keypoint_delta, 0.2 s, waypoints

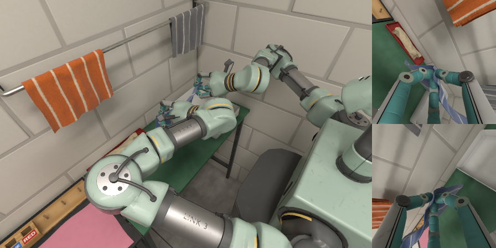R 31 457 642, -68 48 55, 38 88 -30, 0, tips 0 -10 144, 5 4 142, -5 3 142. L -91 460 489, -68 48 55, -38 -88 30, 0, tips 0 10 143, 5 -3 142, -5 -3 141. Base. Camera 1625, -2 72 70, 100 3 0

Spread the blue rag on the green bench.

R501495495494489504519535484t500525483i472483474m527484475 L501496493493488506515531488t500477485i473515475m526516477
